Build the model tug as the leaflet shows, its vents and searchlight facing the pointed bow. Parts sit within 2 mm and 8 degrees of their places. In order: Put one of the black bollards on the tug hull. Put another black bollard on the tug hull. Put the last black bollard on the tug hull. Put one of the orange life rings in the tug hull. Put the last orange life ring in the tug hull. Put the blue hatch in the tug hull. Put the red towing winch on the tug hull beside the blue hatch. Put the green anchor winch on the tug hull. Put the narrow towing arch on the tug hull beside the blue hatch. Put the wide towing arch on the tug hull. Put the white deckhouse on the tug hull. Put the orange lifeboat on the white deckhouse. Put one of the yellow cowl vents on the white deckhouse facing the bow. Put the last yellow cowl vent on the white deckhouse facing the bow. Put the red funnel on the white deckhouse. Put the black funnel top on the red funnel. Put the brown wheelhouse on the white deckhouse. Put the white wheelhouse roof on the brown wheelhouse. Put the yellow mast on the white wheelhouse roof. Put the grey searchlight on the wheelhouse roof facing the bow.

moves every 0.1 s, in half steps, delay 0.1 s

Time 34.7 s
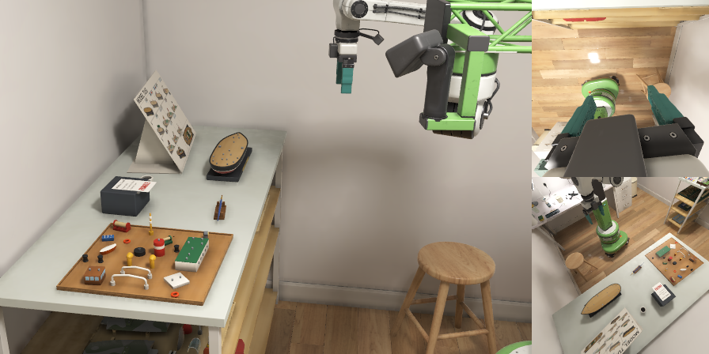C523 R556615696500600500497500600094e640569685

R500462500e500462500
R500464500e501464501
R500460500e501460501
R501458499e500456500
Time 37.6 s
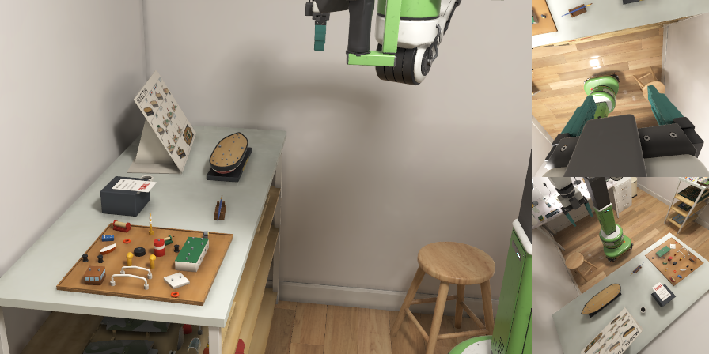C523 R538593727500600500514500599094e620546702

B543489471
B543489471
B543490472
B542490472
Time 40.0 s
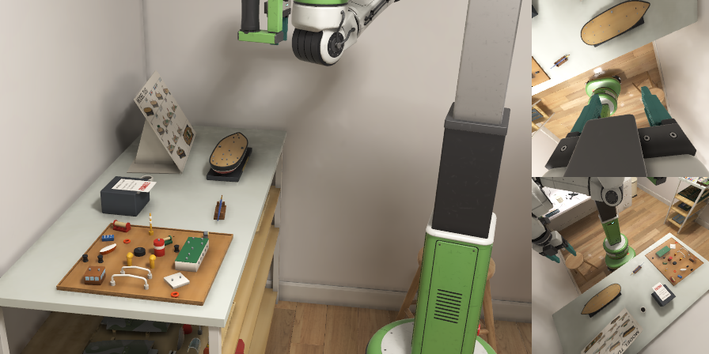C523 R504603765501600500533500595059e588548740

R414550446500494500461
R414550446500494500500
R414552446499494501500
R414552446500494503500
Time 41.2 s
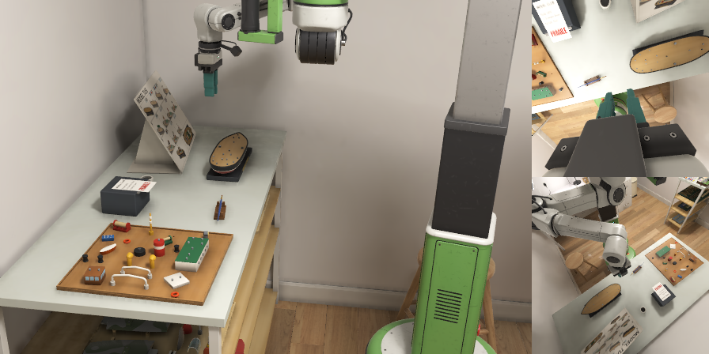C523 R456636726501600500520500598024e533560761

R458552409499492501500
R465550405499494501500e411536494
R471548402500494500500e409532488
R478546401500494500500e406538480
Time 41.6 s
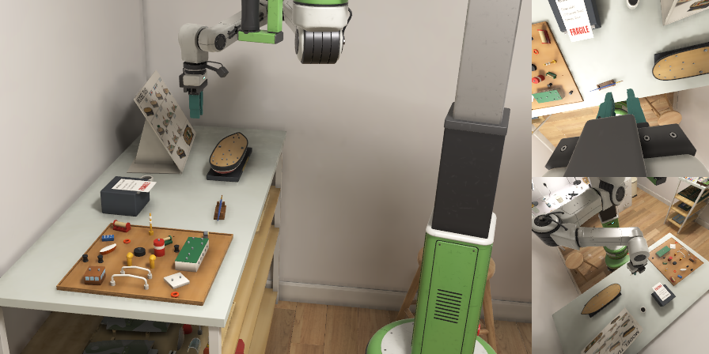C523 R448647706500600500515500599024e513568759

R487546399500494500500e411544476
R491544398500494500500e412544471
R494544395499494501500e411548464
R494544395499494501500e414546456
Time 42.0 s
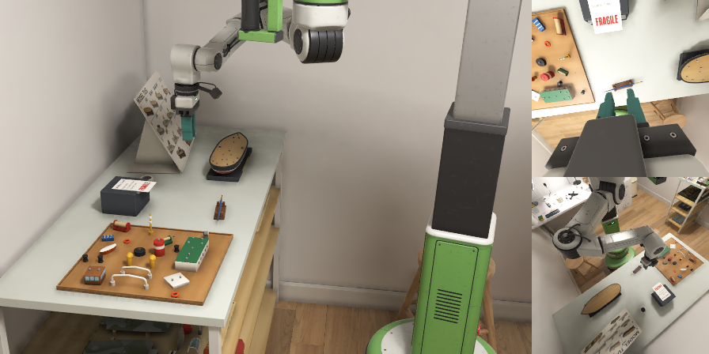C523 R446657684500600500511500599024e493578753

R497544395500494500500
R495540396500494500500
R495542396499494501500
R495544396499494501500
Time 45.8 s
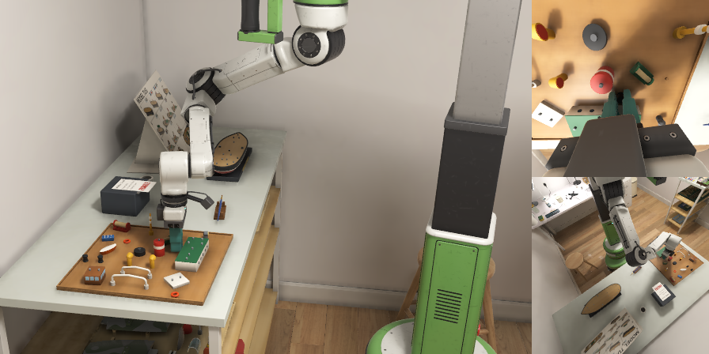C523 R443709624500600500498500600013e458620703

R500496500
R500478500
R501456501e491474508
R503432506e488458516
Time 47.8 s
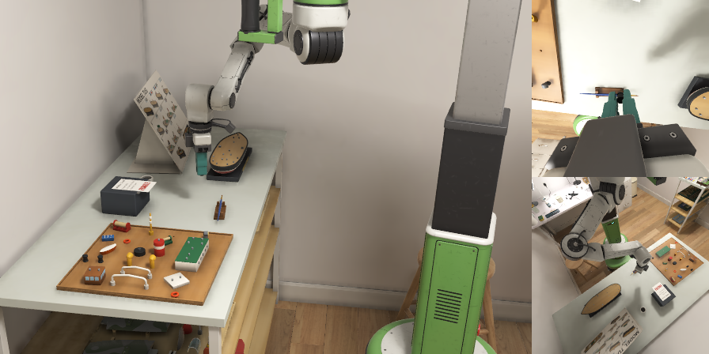C523 R455683700500600500476500597013e504579757

R515498613500490500500e571468519
R517498611500490500500e576480518
R517500611500490500500e569484513
R517500611501490499500e570498512
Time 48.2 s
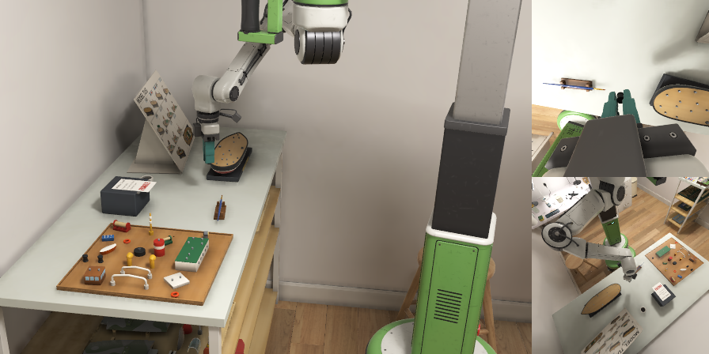C523 R459683724500600499469500595013e519573761

R516502604501490499500e555502507
R513506583500492500500
R508514560501494501500
R504524531e515530505
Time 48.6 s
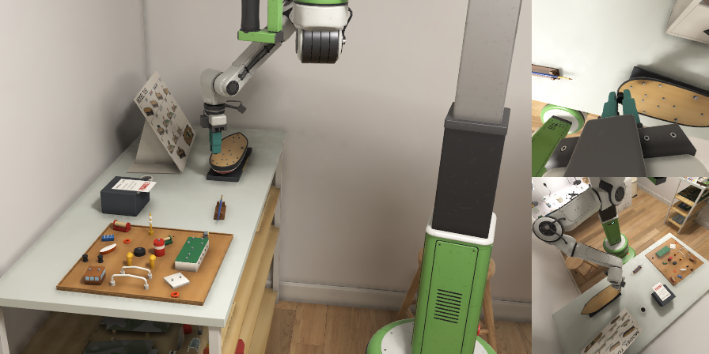C523 R461684744500600500463500593013e528574762

R501528510e515548502
R501518501e514536501
hold
hold
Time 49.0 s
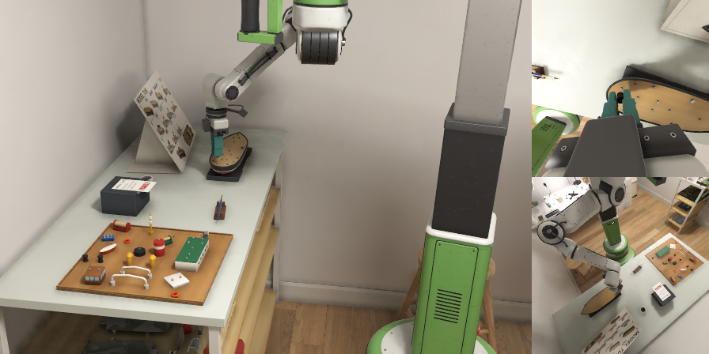C523 R462689747500600500462500593013e531581762

hold
hold
R497512500
R496522501
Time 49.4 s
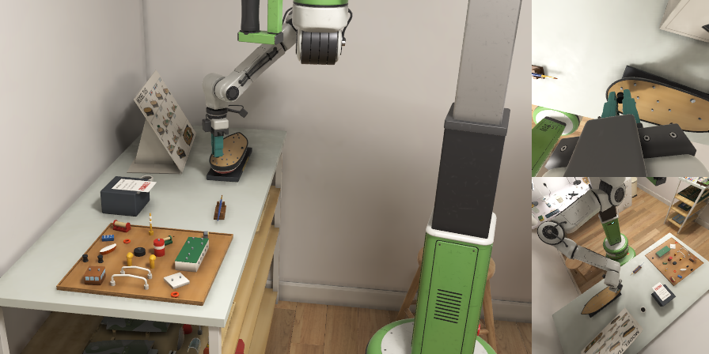C523 R462690747500600500462500593013e530581762

R497524503
R499518501
R500514500
R500510500
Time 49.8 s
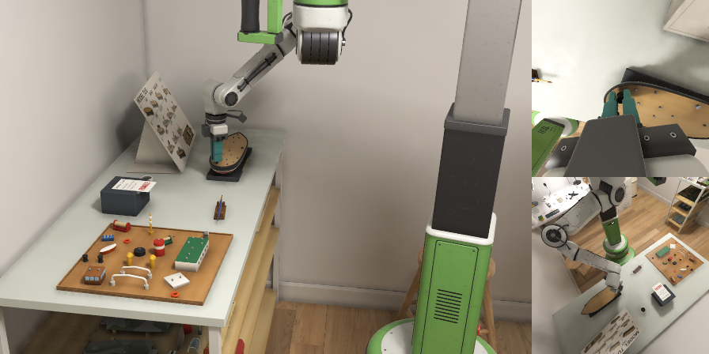C523 R461694747500600500462500593013e529585762

hold
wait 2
R500502500500500500508
R500504500
hold
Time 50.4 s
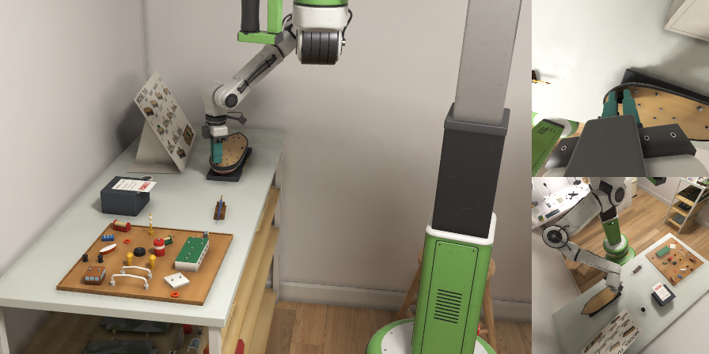C523 R461695747500600500462500593013e529586762

hold
hold
R501484499
R499468496
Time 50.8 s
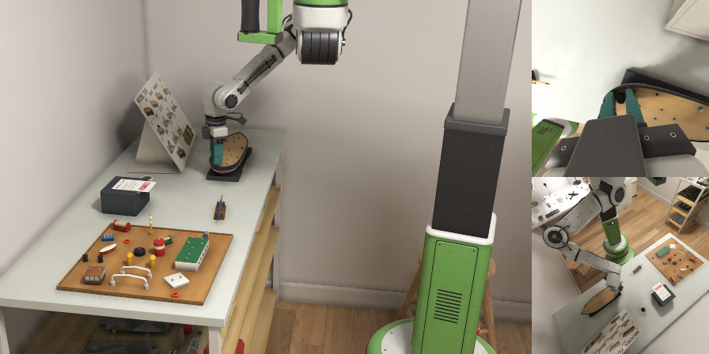C523 R461695747500600500462500593021e530585762

R490466480
R479476459500500500504
R464488433e456504496
R453496415e439514493
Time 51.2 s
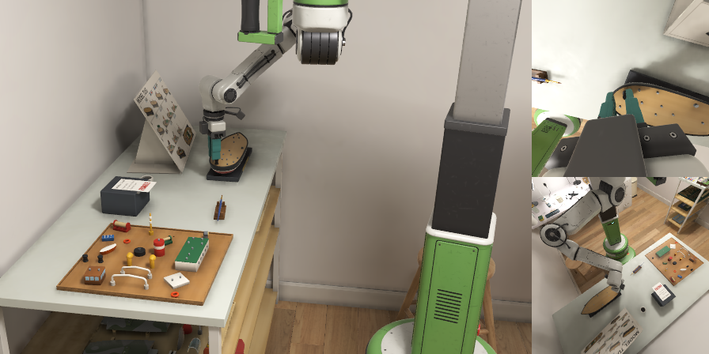C523 R458689741499600500462499593021e525583762

R448500404e427522488
R446500401
R446500398
R444498399
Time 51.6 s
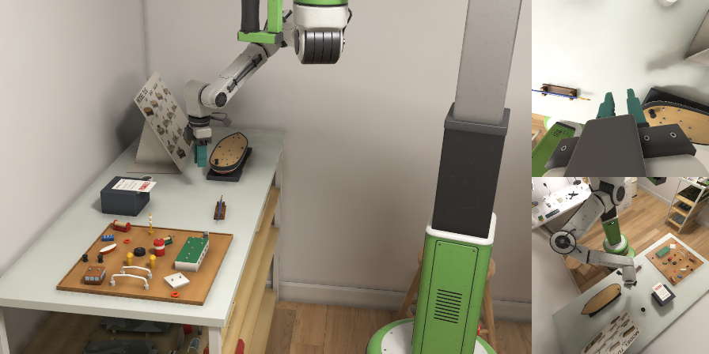C523 R447689721500600500462500593025e509589758

R446500401e417526467
R446500401e413522460
R446500398e412524453
R446500398e415526447
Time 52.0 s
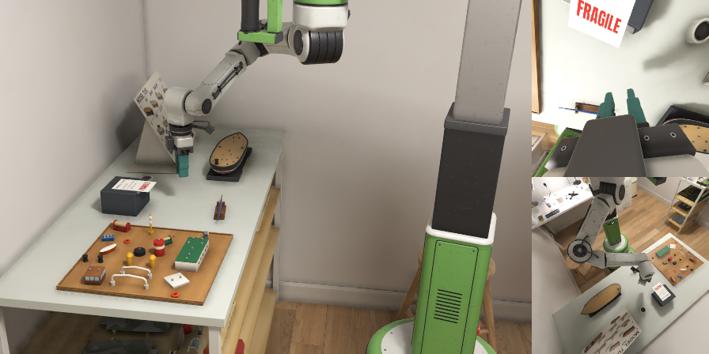C523 R435689699500600500462500593025e491595750

R446498401e418524442
R446498401e423522438
R446500398e421518431
R447500400e426516427
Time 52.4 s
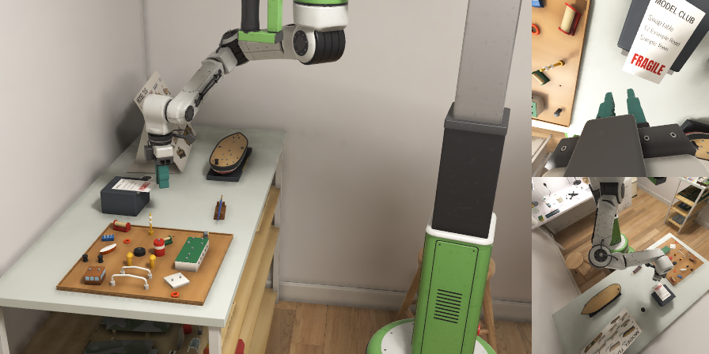C523 R424689678500600500462500593025e473599736

R446498401e432518421
R446498401e436514417
R447500400e438512410
R447498400e444508408
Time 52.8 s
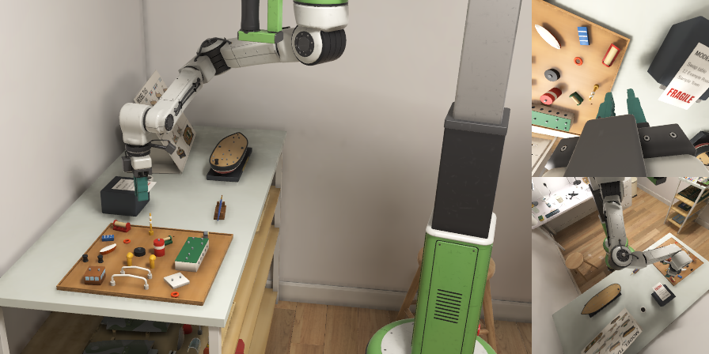C523 R412689656500600500462500593025e459602718

R444498399e450508403
R444500399e456508397
R447500400e460506393
R446502401e469506388
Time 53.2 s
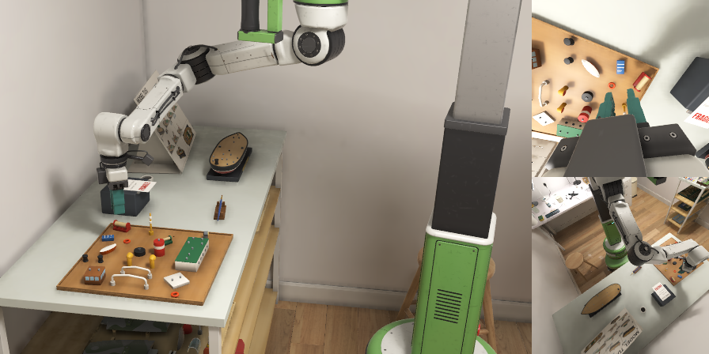C523 R400689634500600500462500593025e449604696

R447510402e477512378
R450522408e487516375
R461540427e498526384
R471550450499500501500e508530404
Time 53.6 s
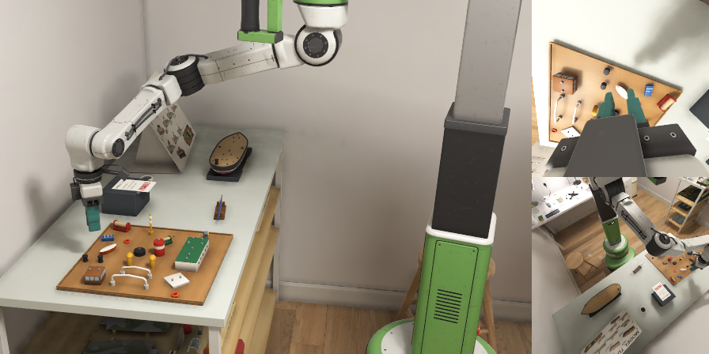C523 R389693614500600500462500593025e446607669

R486550475e512528438
R493540493
R499522501
hold
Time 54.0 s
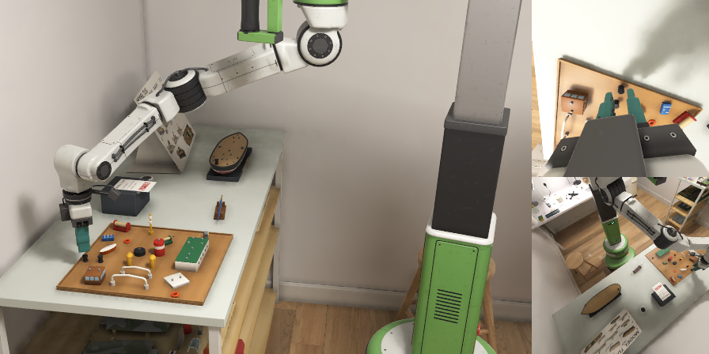C523 R386702609500600500462500593025e448612660

hold
R501500501
hold
hold
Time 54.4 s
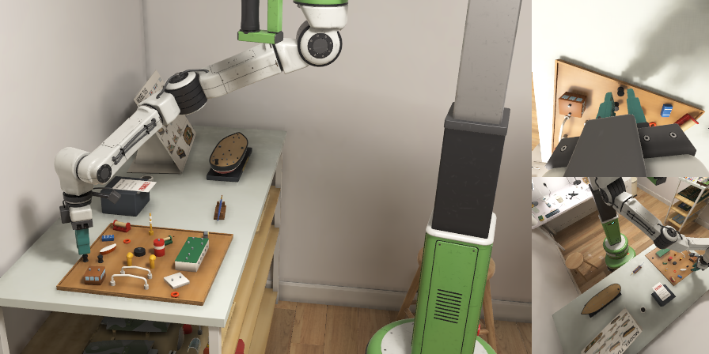C523 R386703609500600500462500593025e448612660

R503510500
R504520502
R503526500
R500524500500500500497
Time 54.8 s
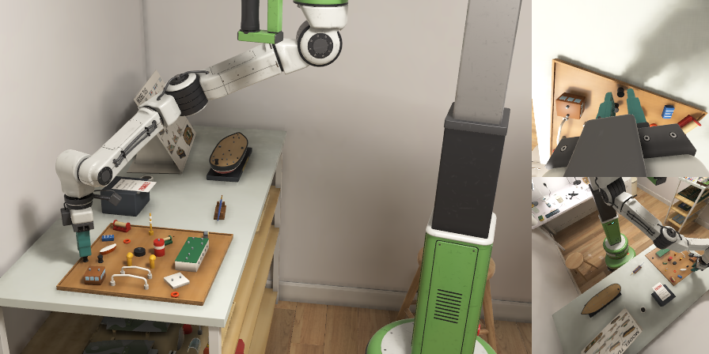C523 R387706609500600500462500593025e449614659

R500518500
R500510500
hold
R500500500500500500497
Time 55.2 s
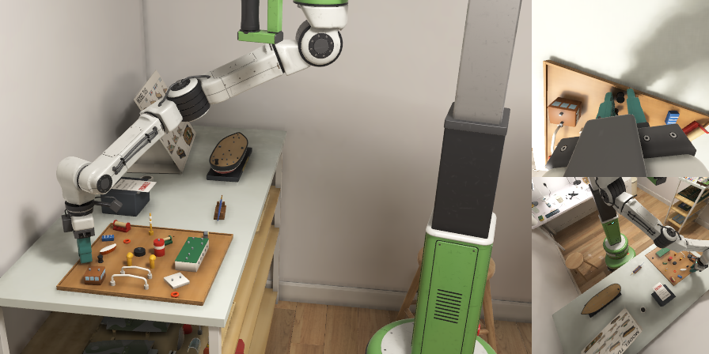C523 R387709609500600500462500593022e450616657

hold
R500498500500500500497
hold
R500498500500500500497
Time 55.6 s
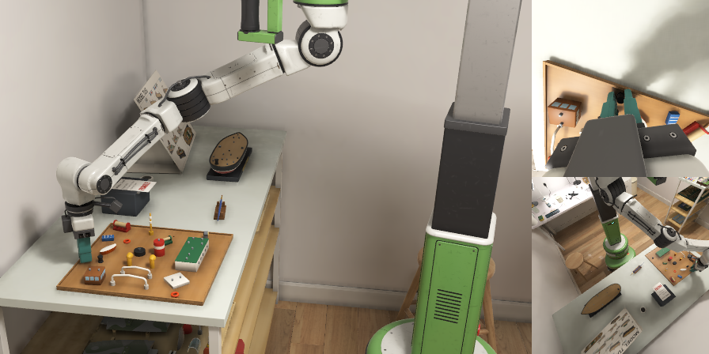C523 R387709609500600500462500593016e450616657

hold
R500500500500500500497
hold
R500500500500500500497
R501496501
R501480501
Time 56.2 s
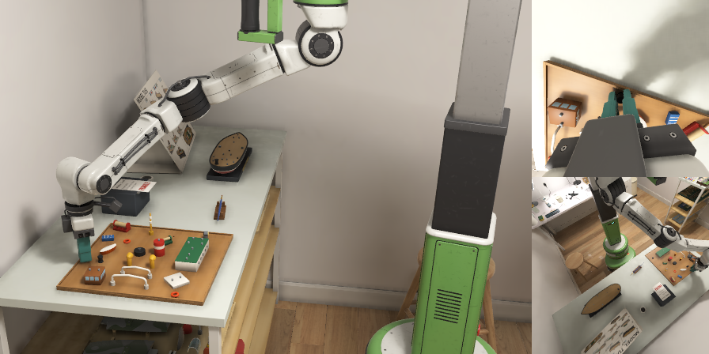C523 R387709609500600500462500593013e450616657

R501458501
R505434509e480460556
R514418522e478450577
R526418544e485452600
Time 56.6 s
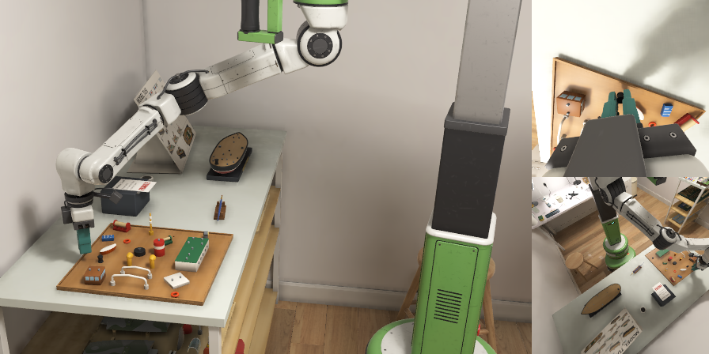C523 R387698611500600500462500593013e446608668

R539432562e497462613
R551456581e509474621
R556476592e519486617
R560492597e529492613
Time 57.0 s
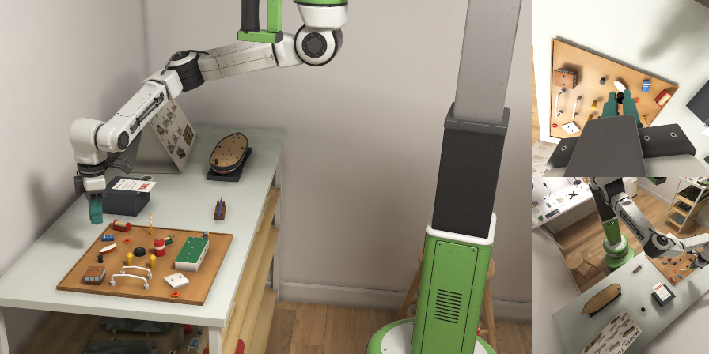C523 R396686625499600500462500593013e448602693

R559496595e537494607
R559500595e543494601
R559500595e549494596
R560500597e555492593
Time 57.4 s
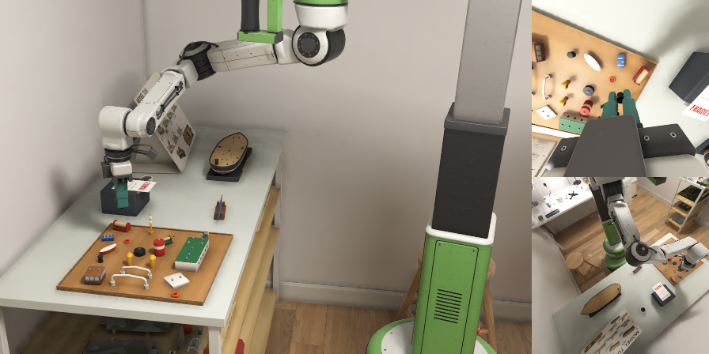C523 R409685645500600500462500593013e457601716

R560500597e561492588
R559500595e564488583
R557500594e568486579
R559500595e573486575
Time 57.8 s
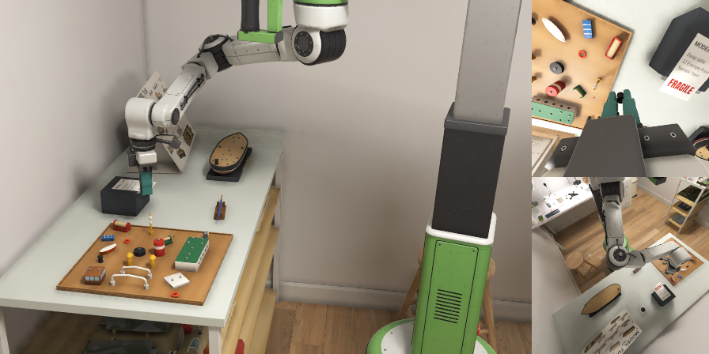C523 R421685666500600500462500593013e471598734

R559500595e577482571
R559500595e579478564
R559500595
R559500595
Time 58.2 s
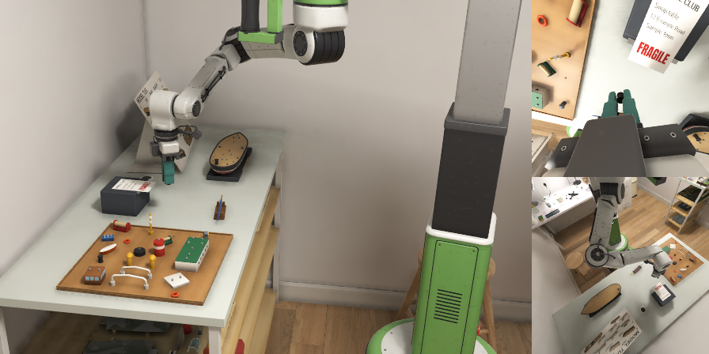C523 R434685686500600500462500593013e488594749

R559500595
R559498595e588470541
R559500595e589466536
R557500594e585466529
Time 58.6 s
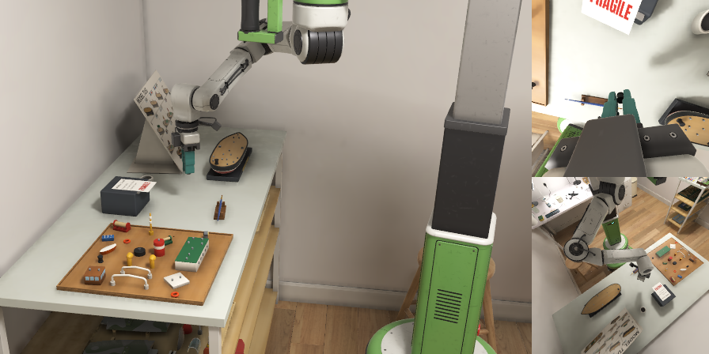C523 R447685707500600500462500593013e508589758

R559500595e585466523
R557498596
R557498596
R556500592
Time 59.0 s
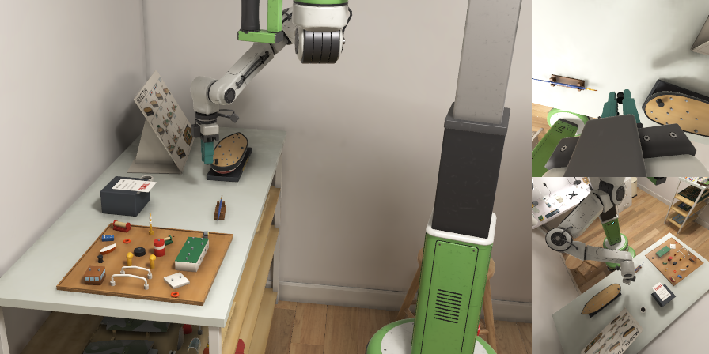C523 R459685727500600500462500593013e527582762

R554502586e563468505
R542508567
R530514548
R517524525
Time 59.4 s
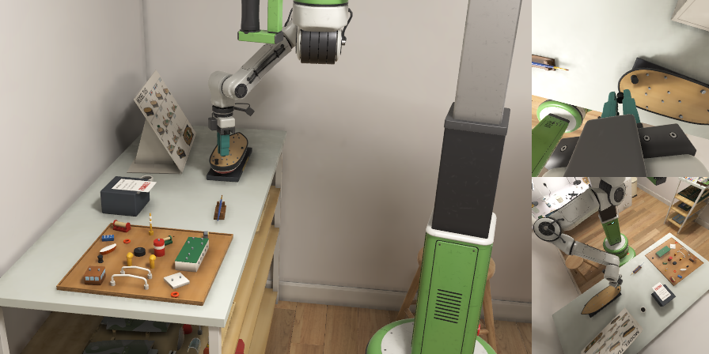C523 R469687744500600500462500593013e537578763

R505526509
R500518500
hold
hold
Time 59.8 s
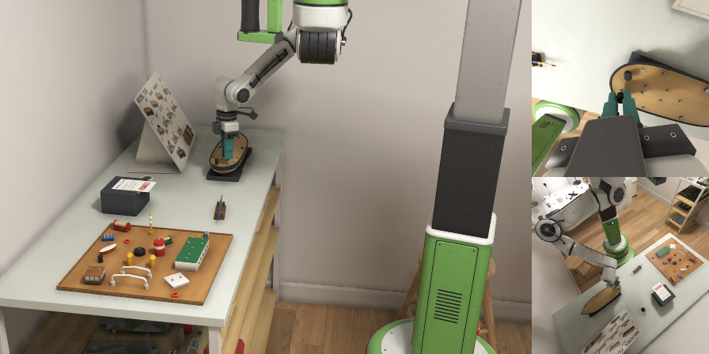C523 R471691746500600500462500593013e538581763

hold
hold
R500510500
R500520500e509532498
R500520500e516540497
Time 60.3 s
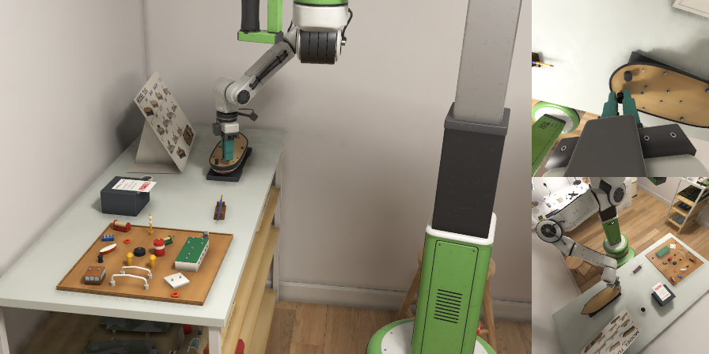C523 R470693746500600500462500593013e538584762

R500512500e511528498
R500506500e507514499
hold
hold
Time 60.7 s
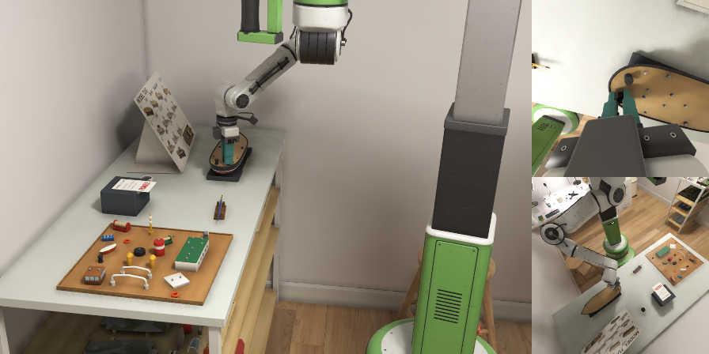C523 R471695746500600500462500593013e540588762

hold
R500502500500500500507
R500504500
hold
hold
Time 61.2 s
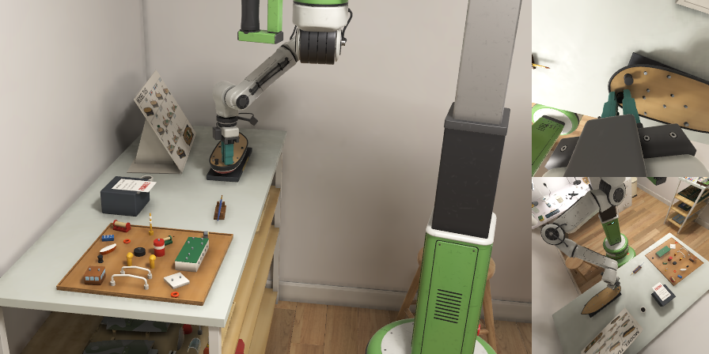C523 R470695746500600500462500593013e540588762

hold
hold
R500500500
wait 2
R499482499
R497466494
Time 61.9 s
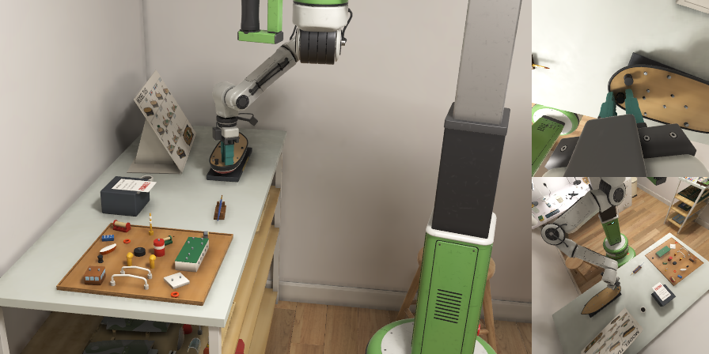C523 R470695746500600500462500593020e540588762

R490466480
R481478461500500500504
R467488436
R453496415
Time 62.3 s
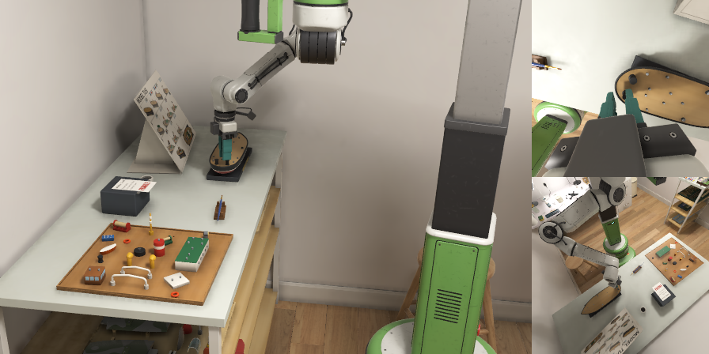C523 R467689740500600500462500593020e536587762

R448500404e425528495
R447500400
R446498398
R446500398
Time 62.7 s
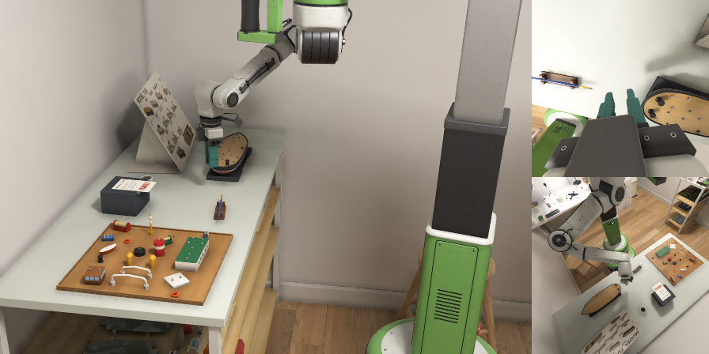C523 R456689720500600500462500593024e519594760

R446500401e411534473
R446500401e408530467
R446500401e407530460
R447500400e409530453
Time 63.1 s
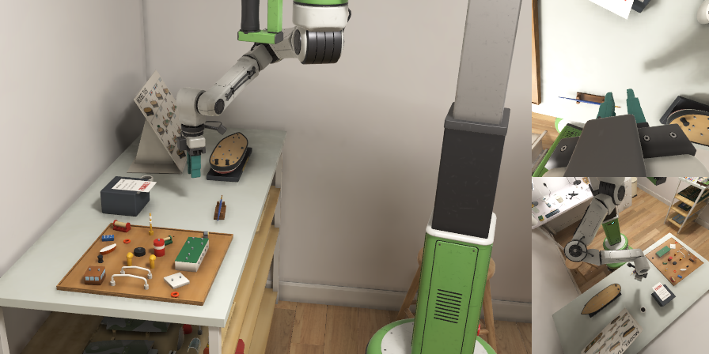C523 R445689698500600500462500593024e500601753

R447498400e411528446
R447498400e414526440
R447500400e414520435
R446500401
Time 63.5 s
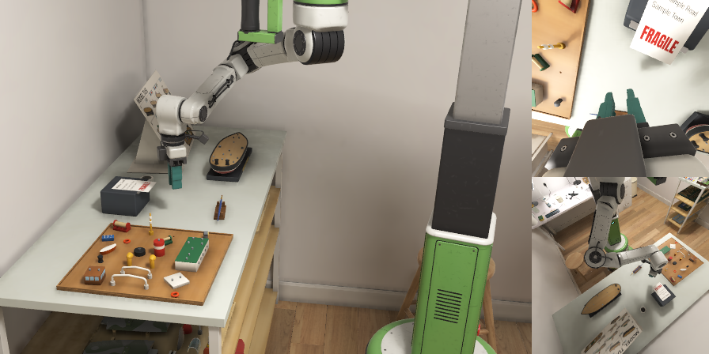C523 R433689677500600500462500593024e481606740

R446500401
R446498401
R447498400e431510414
R447498400e435504410
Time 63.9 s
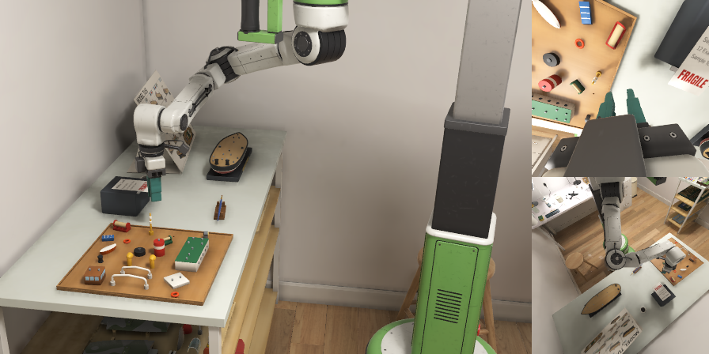C523 R421689655501600500462500593024e465610723

R446498401e442502409
R447500400e447504402
R447502400e454502398
R449504401e460502393
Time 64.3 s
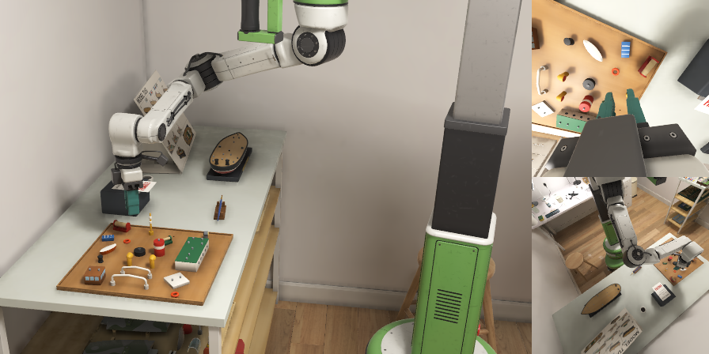C523 R410689633501600500462500593024e453610701

R447510402e468502389
R450522408e476508387
R460538429e490516402
R473550452e500524419
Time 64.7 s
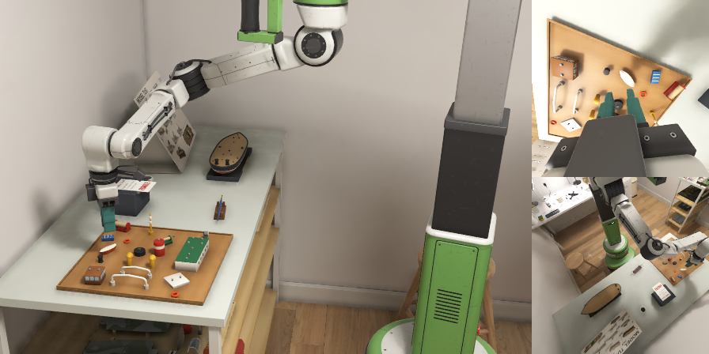C523 R399693613501600500462500593024e448612678

R486550475e507522451
R495540494
R499522501
hold
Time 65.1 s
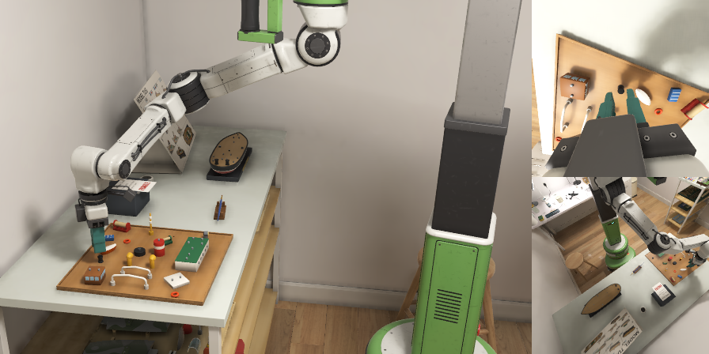C523 R396702609501600500462500593024e449616670

hold
hold
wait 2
R501510501
R501520501
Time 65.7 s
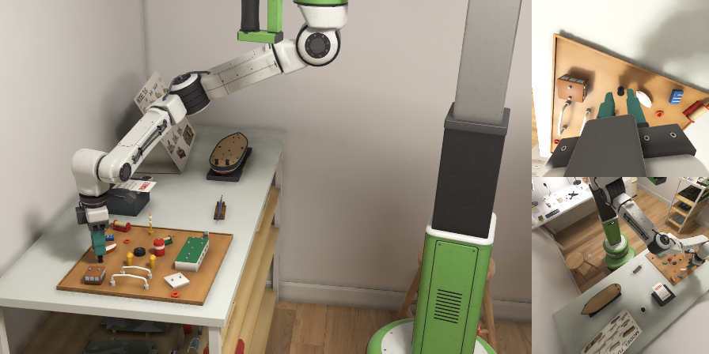C523 R396703609500600500462500593024e449616670

R501526501
R500524500500500500497
R500518500
R500510500
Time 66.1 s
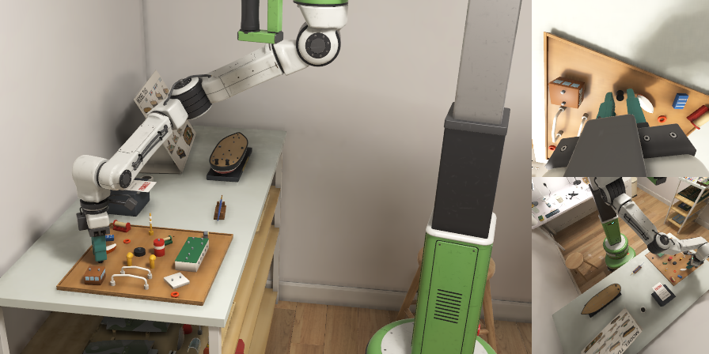C523 R397708609500600500462500593024e451619668

hold
R500500500500500500497
hold
R500498500500500500497
